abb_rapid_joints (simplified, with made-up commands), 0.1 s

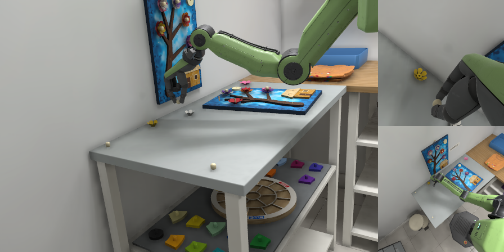R joints 30 8 86 -80 11, 638 -233 85, 0 0 -100, 97 -23 0, 3, tips 15 33 124, 16 58 126, 6 44 71, -10 41 62. Torso joints 711. Base. Camera 271 872 379, 28 -91 -32, -96 -26 -10
MoveAbsJ [30.5,8.0,86.2,-80.5,11.2], v10, fine, tool0;
g_MoveTo 2.7;
Set_thumb [14.8,33.0,124.5];
Set_index [15.7,57.9,125.8];
Set_middle [6.3,43.6,70.9];
Set_ring [-10.0,41.2,62.4];
Set_torso [710.6];
Set_base [0.0,0.0,0.0];

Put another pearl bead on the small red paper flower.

MoveAbsJ [30.4,8.1,86.4,-80.6,11.6], v400, fine, tool0;
g_MoveTo 0.0;
Set_thumb [14.9,36.9,124.5];
Set_index [16.0,54.9,125.7];
Set_middle [6.2,43.3,71.3];
Set_base [0.0,0.0,-5.8];
